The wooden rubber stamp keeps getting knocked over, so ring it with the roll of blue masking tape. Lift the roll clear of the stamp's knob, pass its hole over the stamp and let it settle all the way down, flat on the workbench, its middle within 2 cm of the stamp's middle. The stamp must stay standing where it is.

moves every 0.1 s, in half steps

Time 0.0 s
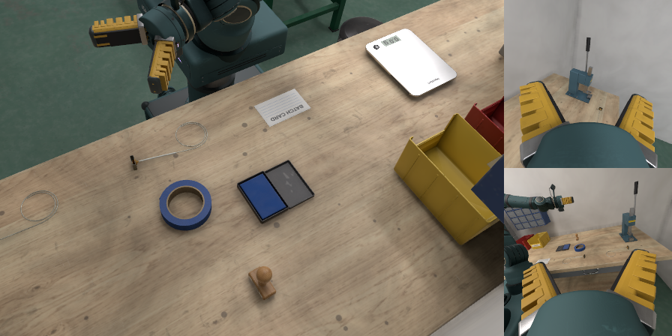C558 R360641482553507416415502447087e398598563 L458623370434507425425496566087e556603458

L500500500500500500460
L506516503501502492460
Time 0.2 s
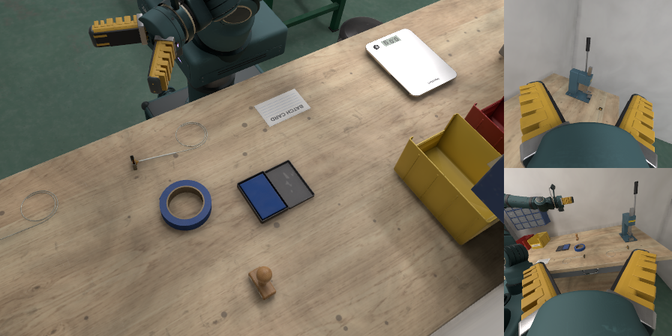C558 R360641482553507416415502447087e398598563 L458623370434507425425496566087e555603458

L513538506501508480460
L523566510504514466460
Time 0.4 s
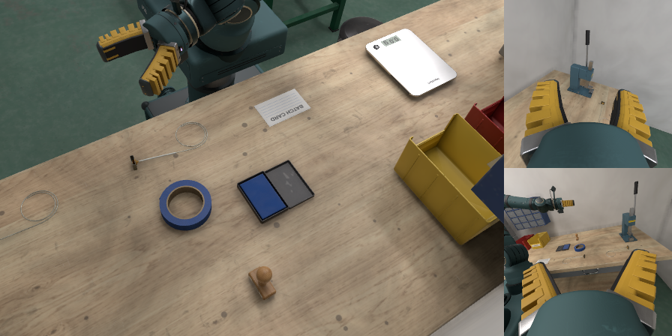C558 R360641482553507416415502447087e398598563 L459628371432514428427502569057e556603459

L528586513506518454462
L532598515507518448500
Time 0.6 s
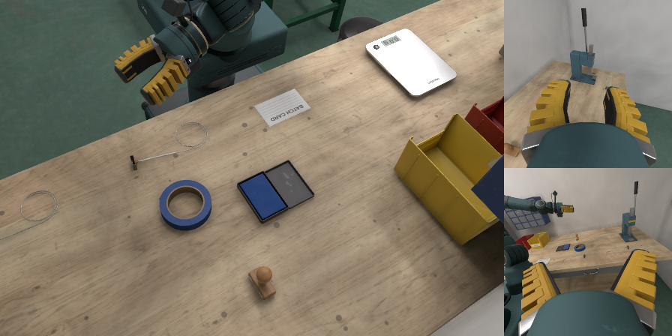C558 R360641482553507416415502447087e398598563 L463638373431527433433513573048e556603461

L532600517507520448500
L532602515507520446500
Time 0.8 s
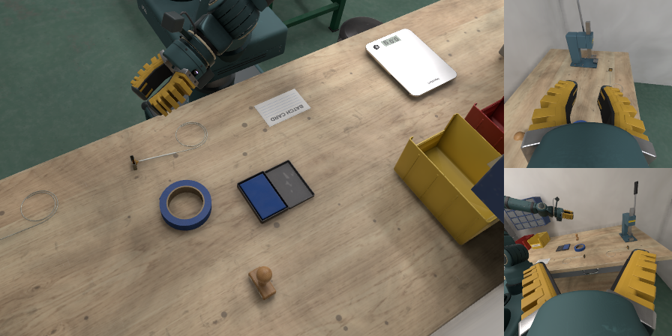C558 R360641482553507416415502447087e398598563 L466649375433541438442523578033e554601463

L530602513507520446500
L529602511507520446500
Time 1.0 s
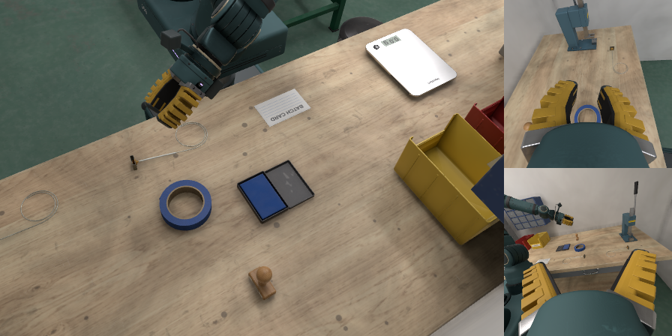C558 R360641482553507416415502447087e398598563 L469659376438555444453531583033e549598463

L527604511507520446500
L527604509507520446500
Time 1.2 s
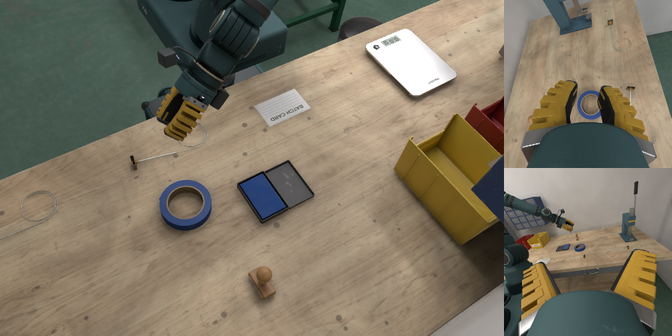C558 R360641482553507416415502447087e398598563 L472670377446567450466537586033e543594461

L525604508507520448500
L523602506505520448500
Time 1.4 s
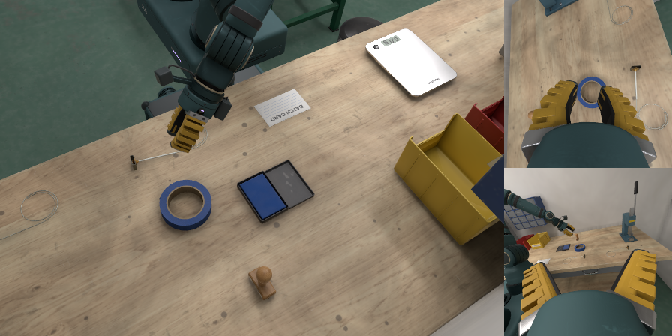C558 R360641482553507416415502447087e398598563 L475681378456577455480540589033e535591456

L520604501505520446500
L516594499506516452500
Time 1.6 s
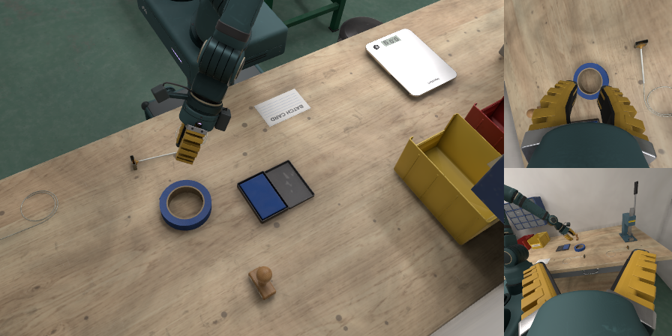C558 R360641482553507416415502447087e398598563 L476691378468585459494541591033e523588450

L511574496504512462500
L509562495503510470500
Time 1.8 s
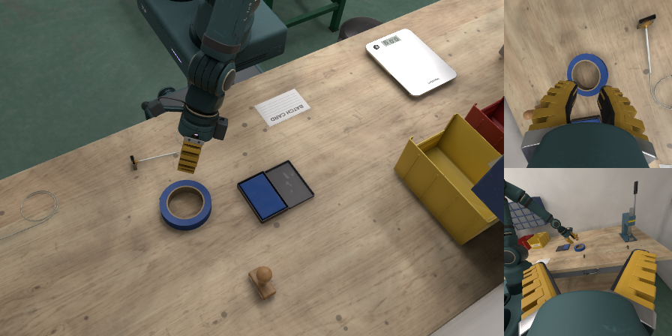C558 R360641482553507416415503447087e398598563 L477699378477589462503540592033e514588444

L507556495503510472500
L503552494503510472500e434514457
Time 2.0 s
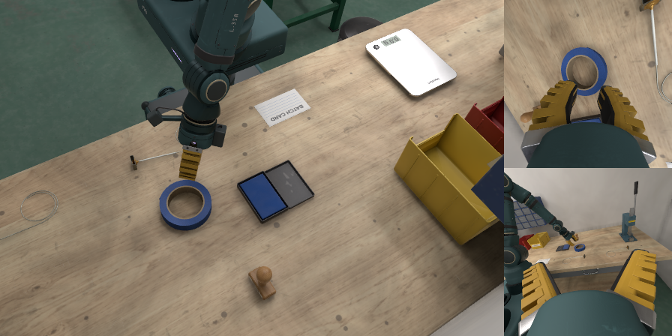C558 R360640482553507416415502447087e398598563 L478705377485592463510538592033e509590439

L501550492503510472500e418514460
L499532494501506482500e437510475
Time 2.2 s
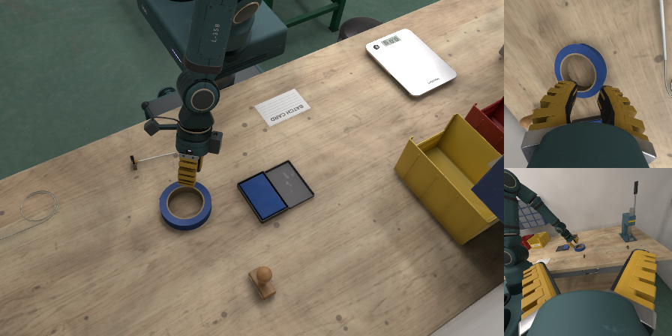C558 R360641482553507416415503447087e398598563 L478710377492593465517536592033e500591434

hold
hold
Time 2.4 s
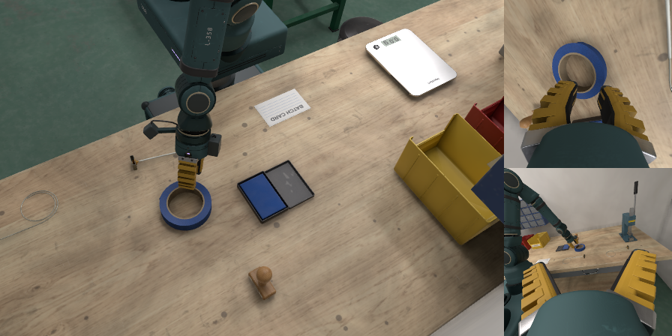C558 R360641482553507416415502447087e398598563 L478710376493593465517536592033e497592433

L502498500
L500502500
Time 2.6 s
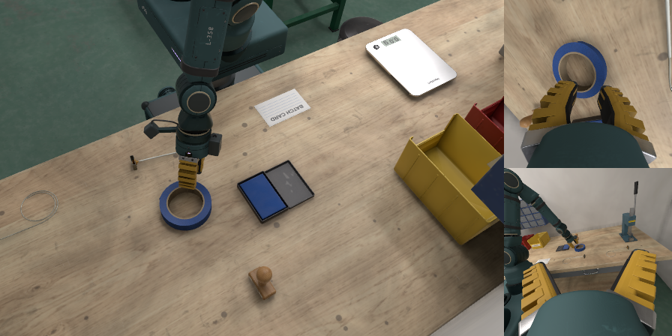C558 R360641482553507416415502447087e398598563 L478710376493593465517536592033e497592433

L497520504
L495538507
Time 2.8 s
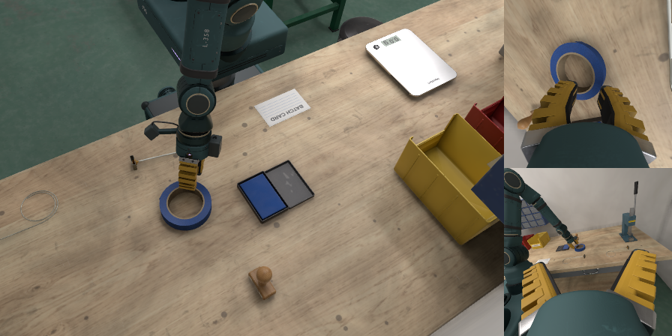C558 R360640482553507416415502447087e398598563 L478713377493593465517536592033e494592433

L493546507
L496540499e403534484
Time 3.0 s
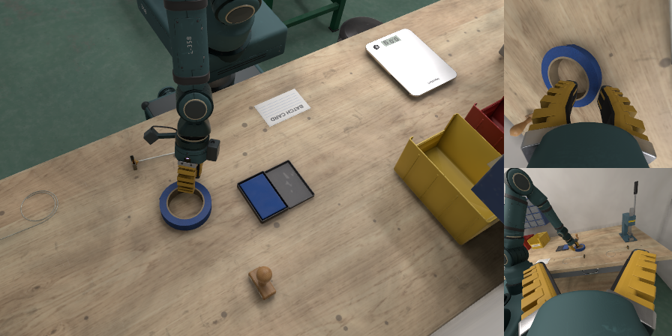C558 R360641482553507416415503447087e398598563 L477718377493593465518536592033e478595432

L502534498e447528479
L504524499e472520483
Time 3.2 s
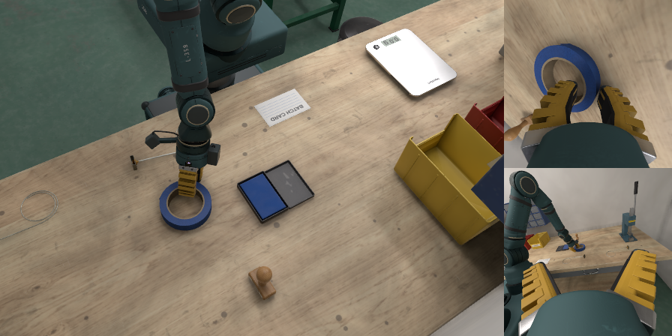C558 R360640482553507416415502447087e398598563 L478721377493593465517536592033e472598429

L500514500e485512491
Le494504497
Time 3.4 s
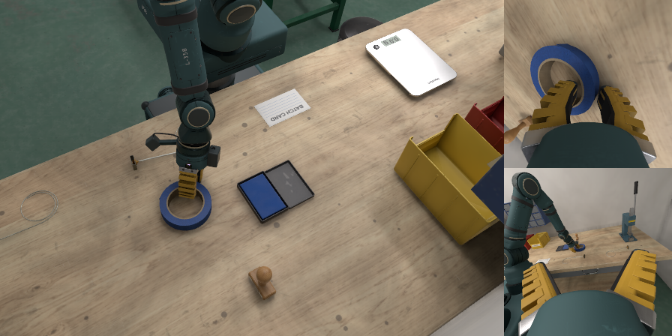C558 R360641482553507416415503447087e398599563 L477722377493593465518536592033e470600428

hold
L502500500500502500467
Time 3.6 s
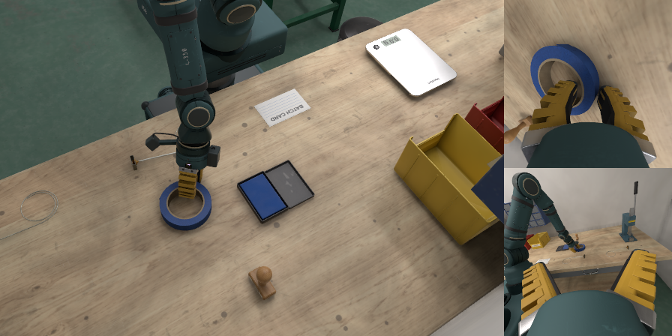C558 R360640482553507416415502447087e398598563 L477722377493593465517536592033e470600428

hold
Le506500499
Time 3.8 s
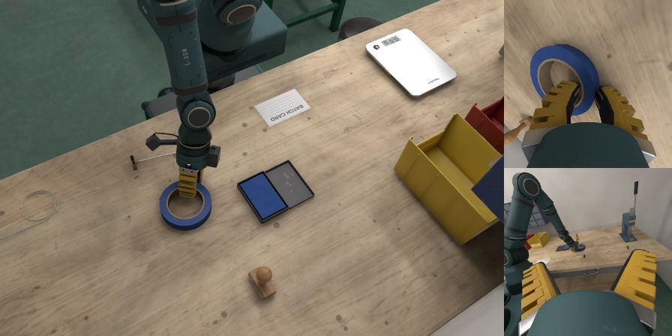C558 R360641482553507416415502447087e398598563 L477722377493593465518536591019e470600428

hold
L500502500
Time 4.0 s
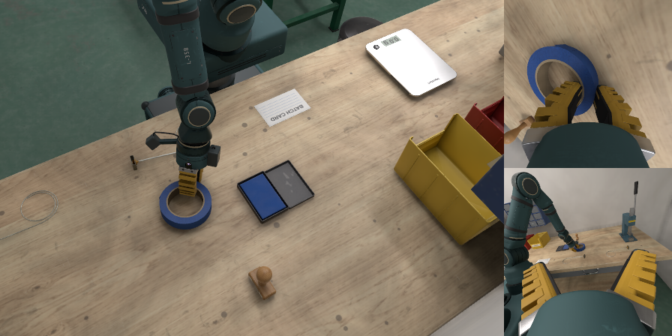C558 R360641482553507416416502447087e398599563 L477722377493593465518536591017e472599428

hold
hold
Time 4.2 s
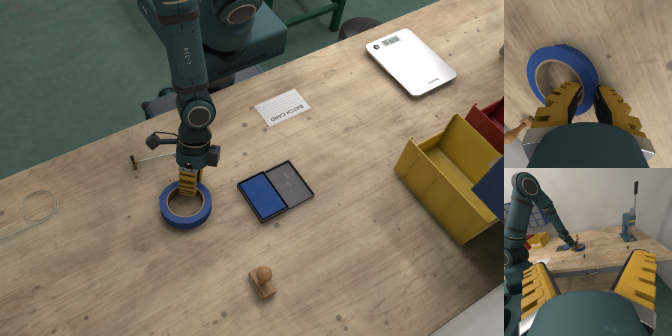C558 R360641482553507416415502447087e398599563 L477722377493593465518536591017e472599428

hold
L500490498e524488504
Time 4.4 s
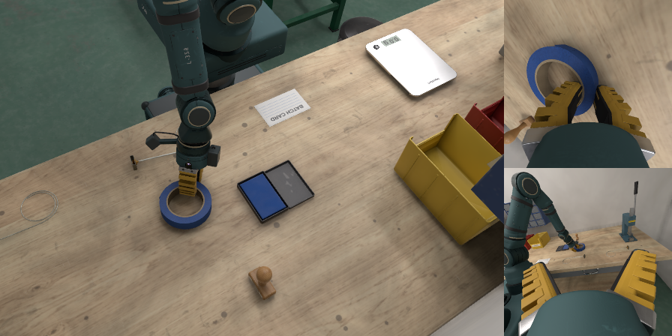C558 R360641482553507416415502447087e398599563 L477722377493593465518536592017e472599428

L505472495500498500500e561474510
L515442484498494500500e614458523
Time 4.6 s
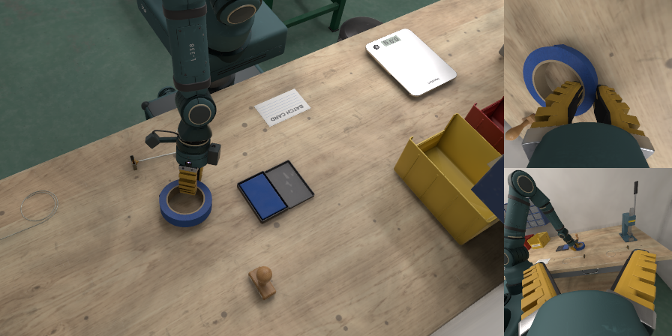C558 R360641482553507416416503447087e398599563 L478718377493593465518536592015e477597429

L527422474498490500500
L543422459498488502500
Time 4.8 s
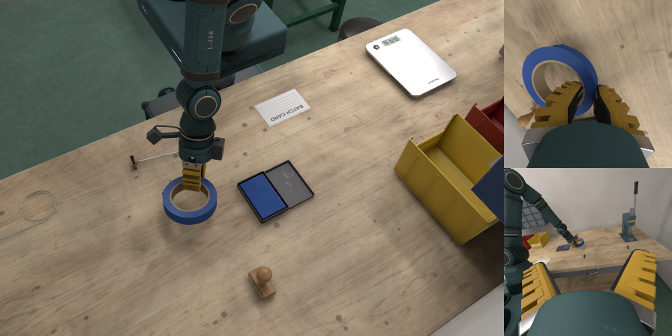C558 R360641482553507416416502447087e398599563 L481709374495593464514537592015e492592432

L558438445496486501500
L566456434496484499500
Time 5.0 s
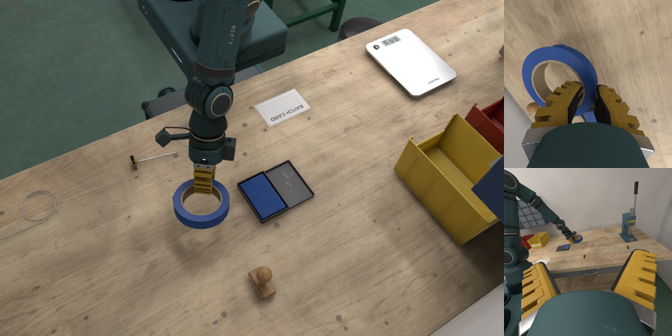C558 R360640482553507416416502447087e398599563 L488704368496593462509538592015e503591434

L571468429496482499500
L575478427496482499500
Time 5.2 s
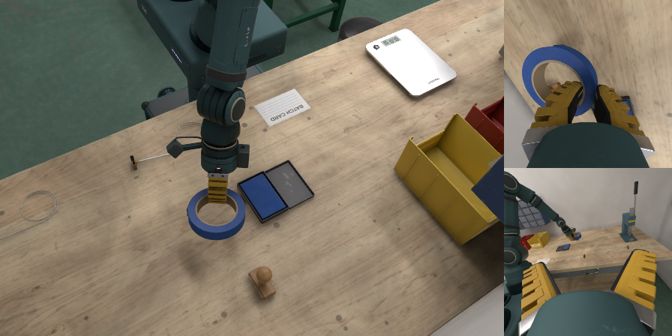C558 R360641482553507416416503447087e398599563 L495701360499592461503539592015e506592434

L575486427494484499500
L575490425494484499500
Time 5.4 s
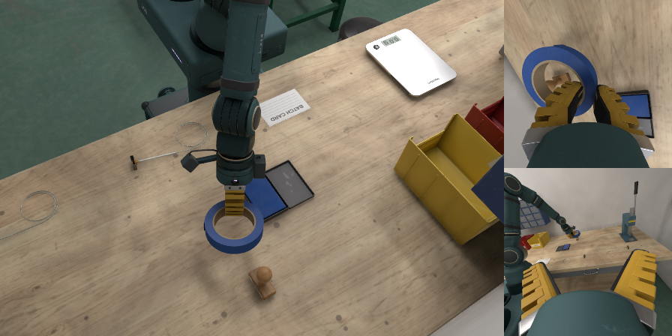C558 R360641482553507416415502447087e398599563 L503700353501591460498540591015e506593431

L573494429496484499500
L563496442496486499500
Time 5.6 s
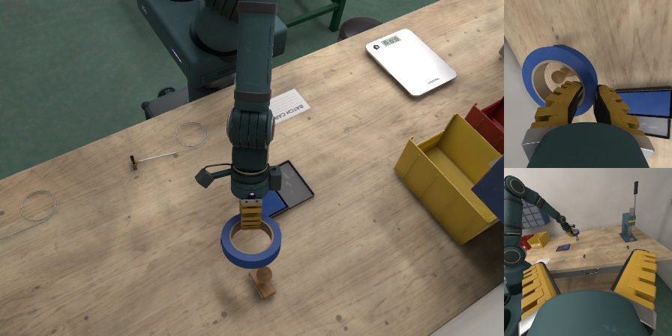C558 R360641482553507416415502447087e398599563 L510699345504591459492541591015e507596428

L548498455496490501500
L524500476
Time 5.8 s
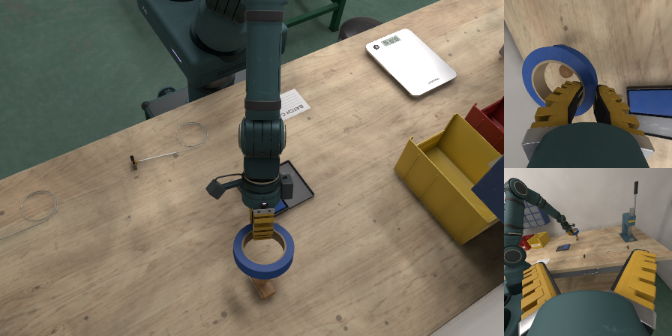C558 R360641482553507416415502447087e398599563 L514699342505591458490542590015e508598425

L510500491498498500500
hold
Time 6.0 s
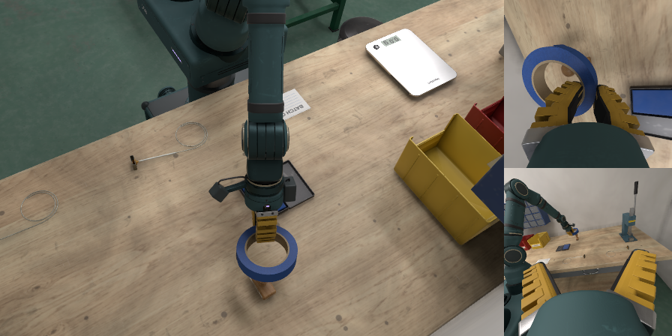C558 R360641482553507416415502447087e398599563 L515699341505591458489542590015e508598424

hold
L498522486
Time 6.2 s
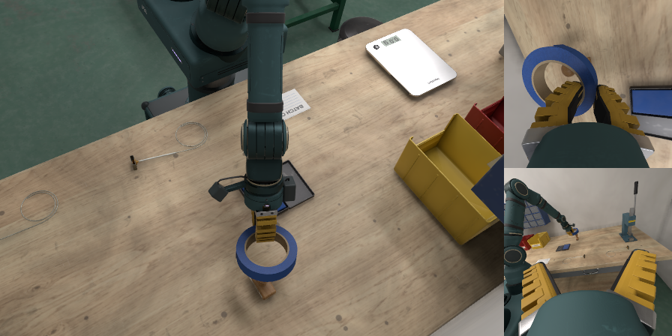C558 R360641482553507416415502447087e398599563 L515699341505590458489543590015e508598424

L498546473500500502500
L498564475
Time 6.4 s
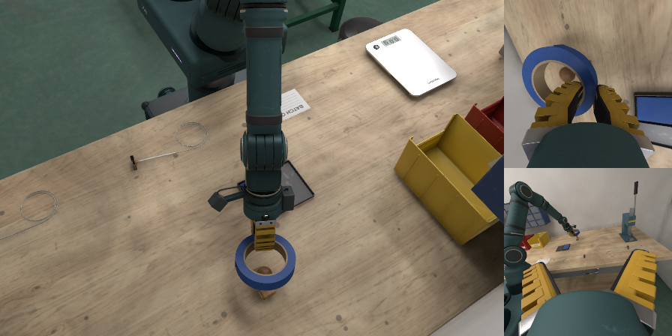C558 R360641482553507416415502447087e398599563 L515705338504591458489542590015e507601420

L500564486498500502500
L501552494
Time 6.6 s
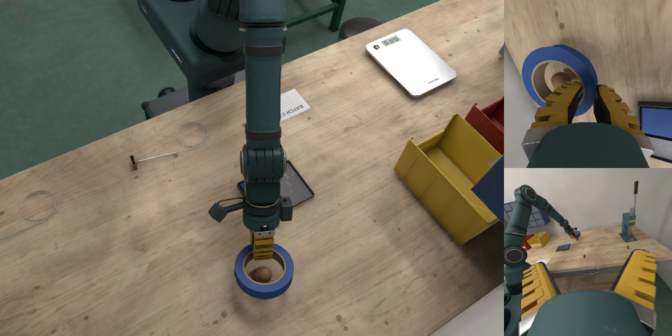C558 R360641482553507416416503447087e398599563 L515710336504591458489542590015e507605416

L501544494
L499534492502502500500
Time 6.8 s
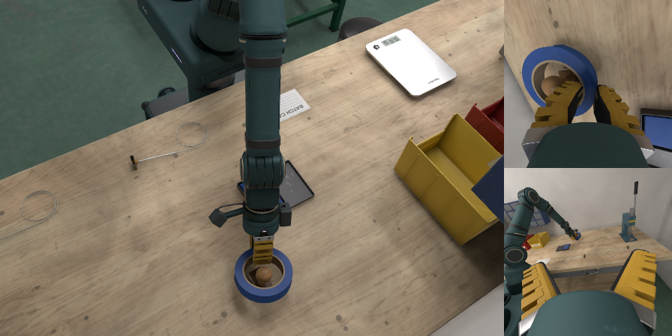C558 R360641482553507416415502447087e398599563 L515716336504590457489543590015e507608413

L501528494504500501500
L501520496504500501500
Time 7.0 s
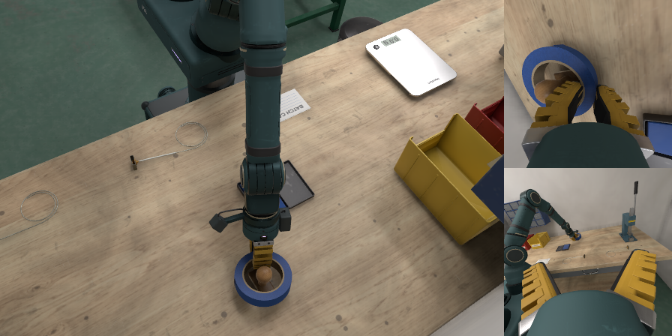C558 R360641482553507416415502447087e398599563 L515718335504591459489541590015e508610411

L500514498506500501500
L500512498506500501500
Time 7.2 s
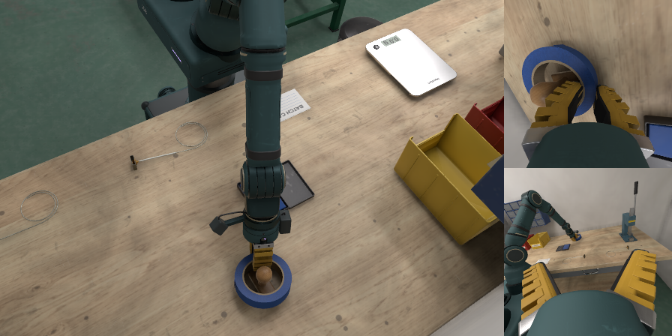C558 R360641482553507416415502447087e398599563 L515720335503592461489539591015e508611409

L500510498504500501500
L500506500502500500500
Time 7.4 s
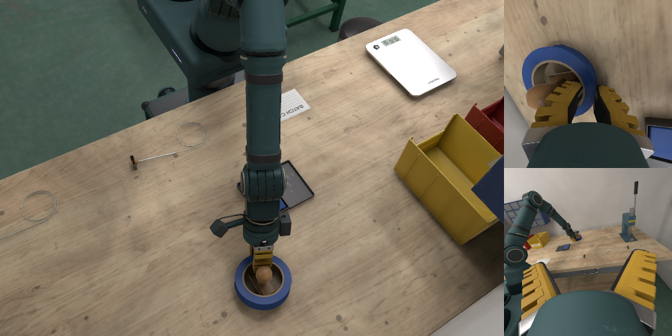C558 R360641482553507416415502447087e398599563 L515721334503593462489538592015e508612409

hold
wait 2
L500500500500500500515
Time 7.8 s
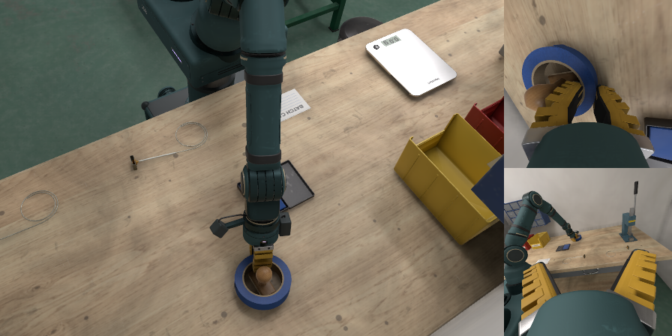C558 R360641482553507416415502447087e398599563 L515721335503593463489538592015e508612408

hold
hold
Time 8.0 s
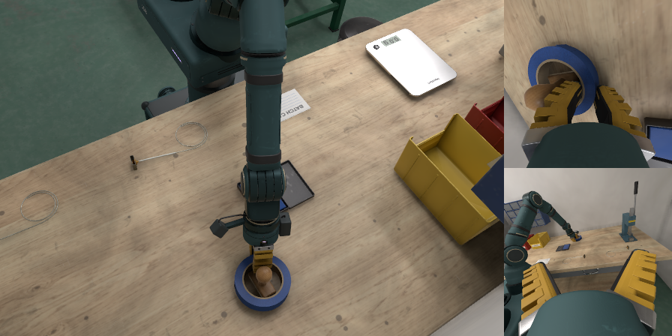C558 R360641482553507416415502447087e398599563 L515721335503593463489538592026e508612408

hold
L500498500
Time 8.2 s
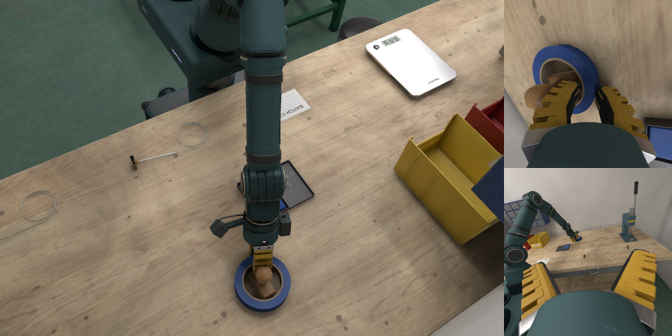C558 R360641482553507416415502447087e398599563 L515721335503593463489538592026e508612408

L500490502
L499480508
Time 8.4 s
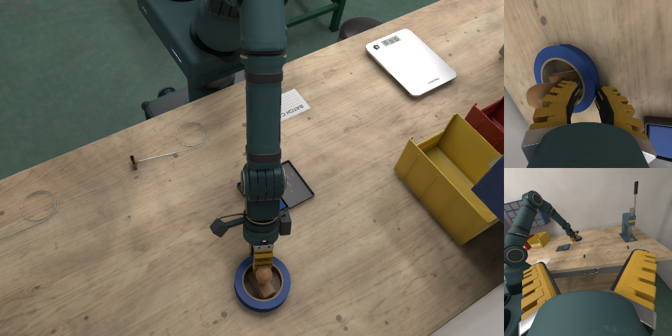C558 R360641482553507416415502447087e398599563 L515720335503593463489538592026e508612409

L497462520
L497446530500500500526
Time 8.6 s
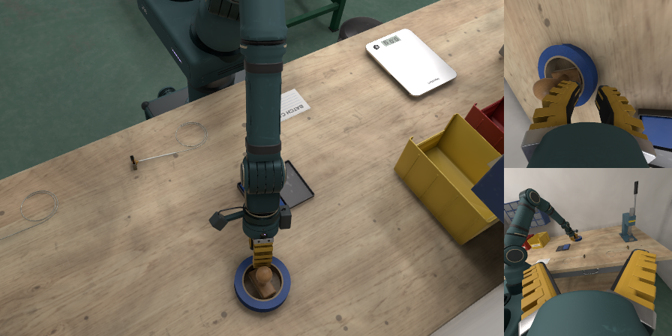C558 R360641482553507416415502447087e398599563 L515717336503593462489538592026e508609411

L497430544
L493422552500500500540
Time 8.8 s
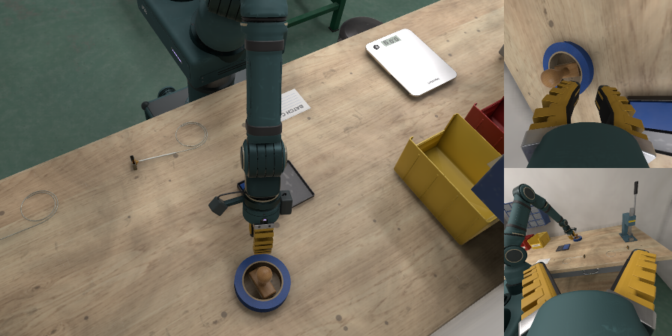C558 R360641482553507416416503447087e398599563 L514708342503593462489538592033e508604417

L493420554500500500540
L494430546502500500540
